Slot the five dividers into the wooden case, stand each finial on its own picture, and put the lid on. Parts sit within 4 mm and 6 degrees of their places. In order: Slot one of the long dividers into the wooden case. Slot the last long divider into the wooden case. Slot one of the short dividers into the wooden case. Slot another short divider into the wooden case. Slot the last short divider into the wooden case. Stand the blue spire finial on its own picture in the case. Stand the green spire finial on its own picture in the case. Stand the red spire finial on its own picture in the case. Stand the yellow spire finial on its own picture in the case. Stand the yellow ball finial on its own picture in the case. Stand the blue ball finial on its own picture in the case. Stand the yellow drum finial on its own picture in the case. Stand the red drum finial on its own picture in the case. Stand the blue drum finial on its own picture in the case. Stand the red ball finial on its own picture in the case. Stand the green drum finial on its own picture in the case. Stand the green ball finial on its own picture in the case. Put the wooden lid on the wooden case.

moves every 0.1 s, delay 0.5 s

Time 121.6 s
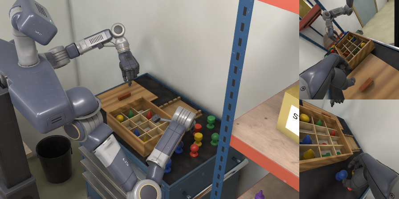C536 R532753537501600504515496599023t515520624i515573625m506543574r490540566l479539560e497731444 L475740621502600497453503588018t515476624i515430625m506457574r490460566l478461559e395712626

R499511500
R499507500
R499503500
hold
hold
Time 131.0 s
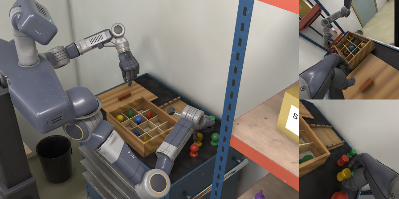C536 R553758547505599509548490587028t515517625i515576625m506544574r490540566l479539560e504729453 L475740621502600497453503588018t515476624i515430625m506457574r490460566l478461559e395712626

Rt500506500i500495500
Rt500505500i500495500
Rt500505500i500495500
R499500500t500501500i500499500
Rt500505499i500495499m500500499r500500499l500500499
Rt500508498i501493498m500500497r500500497l501500497
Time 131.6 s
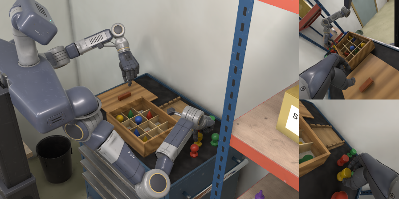C536 R553758547505600509548490587021t515522625i515572625m506544574r490540566l479539560e504729453 L475740621502600497453503588018t515476624i515430625m506457574r490460566l478461559e395712626

R499495499
R499486499t501509498i501492498m500500497r500500497l501500497
R498472500500497500500m500500497r500500497l500500497
R497458501500494500500m500500497e517477501
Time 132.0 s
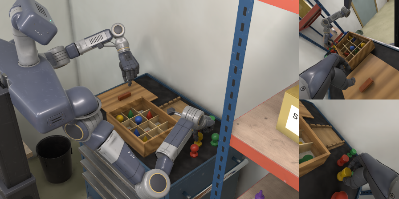C536 R553758547505600509548490587018t515524625i515570626m506544574r490540566l479539560e504729453 L475740621502600497453503588018t515476624i515430625m506457574r490460566l478461559e395712626

R490455505500492500500i501492499m500500497r500500497l500501498e518474502
R480462511500491500500
R469475518500490500500m500500497r500501498l500501498
R459489524500491500500
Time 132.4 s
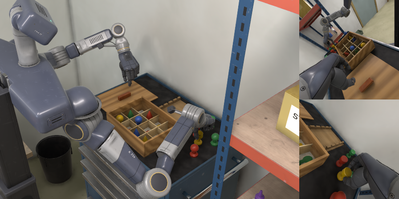C536 R553754547504600509548490587016t515525625i515570625m506544570r490540562l479539556e505728453 L475740621502600497453503588018t515476624i515430625m506457574r490460566l478461559e395712626

R454497527500491500500e505500515
R453499527500491500500t500508498m500501499r500501499l500501499e506499517
R453500527500492500500e506500520
R454501527500492500500e506500523
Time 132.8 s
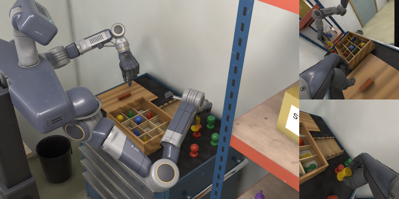C536 R547737551504600509536490593016t515525624i515570626m506544567r490540559l479540554e511719454 L475740621502600498453503588018t515476624i515430625m506457574r490460566l478461559e395712626

R459507524501492500500e503503521
R469515518501492500500
R480518510500493501500
R491515504500496500500
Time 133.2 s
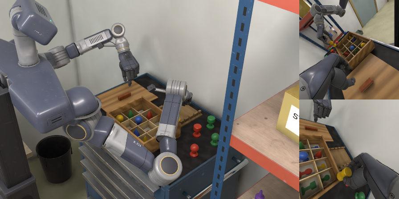C536 R528736562503600509524490597017t515525624i515570626m506544565r490541558l478541552e514718460 L475740621502600497453503588018t515476624i515430625m506457574r490460566l478461559e395712626

R496511501500498500500
R499506499
R500502499501499500500
hold
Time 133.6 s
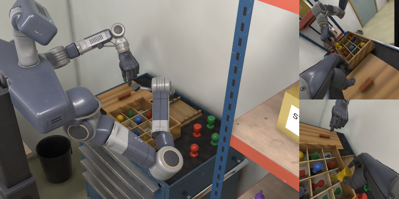C536 R512741572501600510512490599017t515525624i515570626m506545564r490541558l478541552e515720468 L475740621502600497453503588018t515476624i515430625m506457574r490460566l478461559e395712626

R499499499500500500500
hold
hold
hold
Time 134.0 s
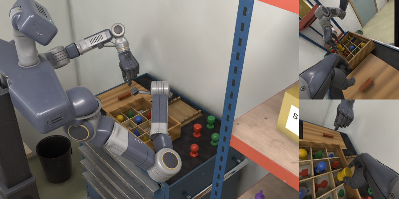C536 R511745572501600510509490599017t515525624i515570626m506545564r490541558l478541552e513723468 L475740621502600497453503588018t515476624i515430625m506457574r490460566l478461559e395712626

R499507499
R499515499
R499520499
R499521499
R499517499
R499512499
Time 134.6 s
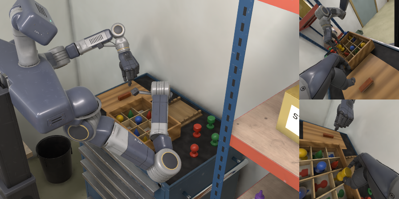C536 R511745572501599510509490599017t515525624i515570626m506545564r490541558l478541552e513723468 L475740621502600497453503588018t515476624i515430625m506457574r490460566l478461559e395712626

R499506499
R499502499e501498500
R500500499t502508498r499501500
hold
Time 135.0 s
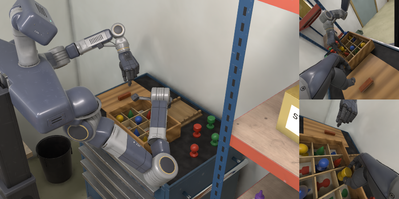C536 R511753572501600510509490599017t515525624i515570626m506545564r490541558l478541552e510727467 L475740621502600497453503588018t515476624i515430625m506457574r490460566l478461559e395712626

hold
hold
hold
hold
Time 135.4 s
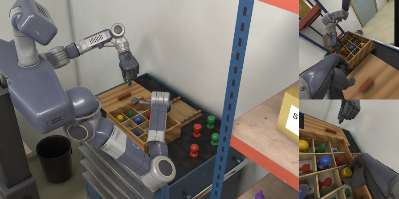C536 R511756572501599510509490599017t515525624i515570626m506545564r490541558l478541552e509729466 L475740621502600497453503588018t515476624i515430625m506457574r490460566l478461559e395712626

R499500499t500508499
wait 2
Rt500504499i500496499
Rt500500499i500501500
Rt500499500i500502500
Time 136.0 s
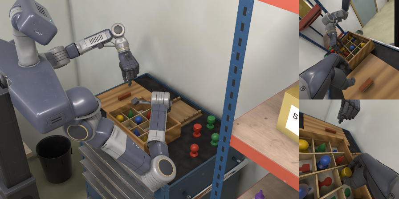C536 R511756572501599510509490599017t516525624i515570626m506545564r490542558l478541552e509729466 L475740621502600497453503588018t515476624i515430625m506457574r490460566l478461559e395712626

Rt500498500i500503500
R499500499t500497500i500503500
hold
Rt500498500m500500501r500500501l500500501
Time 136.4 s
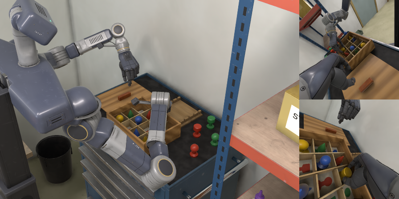C536 R511756572501599510509490599017t516525625i515570625m506545564r490542558l478541552e509729466 L475740621502600497453503588018t515476624i515430625m506457574r490460566l478461559e395712626

Rm500499505r500498503l500500503
R499495499m500500506r501497504l500499503
R499487499t499499500m500500506r501497504
R503480499m500499505r500499503l501498503
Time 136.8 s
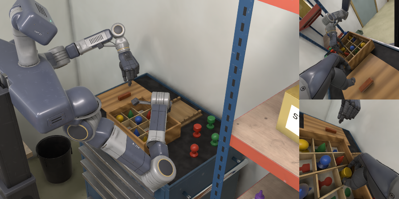C536 R511757572501600510509490599022t516522624i515573626m506545564r490542558l478541552e509729466 L475740621502600497453503588018t515476624i515430625m506457574r490460566l478461559e395712626

R508479498499498501500l501499503
R519482495498497503500r500500502l501499503
R535488491498497503500m500500501r500500502
R546493488499498503500r500501501l500500502
R549497486499498502500r500501501e506488499
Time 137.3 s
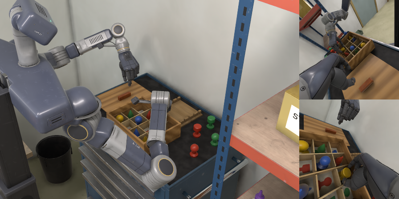C536 R511754572501599510509490599024t516520624i515574626m506544570r490539562l478540555e510728466 L475740621502600497453503588018t515476624i515430625m506457574r490460566l478461559e395712626

R549501486499498502500r500501501e507487502
R549504487499498502500
R543507489499498502500
R535510491499497502500
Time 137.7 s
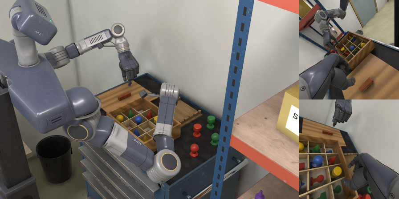C536 R520747570498600508506492600023t515520624i515574626m506543574r490539565l479539558e513722467 L475740621502600497453503588018t515476624i515430625m506457574r490460566l478461559e395712626

R524511493
R513510496499499501500
R504508498499499501500
R500504499
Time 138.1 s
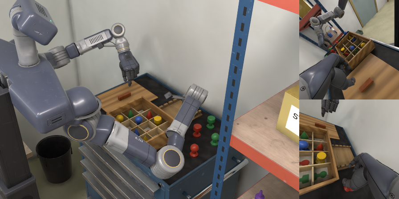C536 R541747565493600506503494600023t515520624i515574626m506543574r490540566l479539560e516717467 L475740621502600498453503588018t515476624i515430625m506457574r490460566l478461559e395712626

R499501499
hold
hold
hold
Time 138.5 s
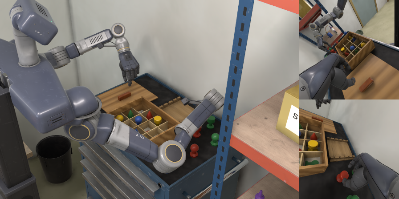C536 R553752562490599504500496600023t515520624i515574626m506543574r490540566l479539560e517716472 L475740621502600497453503588018t515476624i515430625m506457574r490460566l478461559e395712626

R499505500t500497500i500502500
R499511500
R499511500
R499508500
R499505500
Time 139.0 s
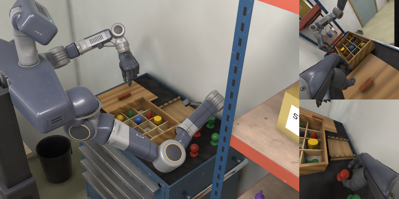C536 R553753562490599504499496600023t515520624i515574626m506543574r490540566l479539560e517716472 L475740621502600497453503588018t515476624i515430625m506457574r490460566l478461559e395712626

hold
hold
hold
hold
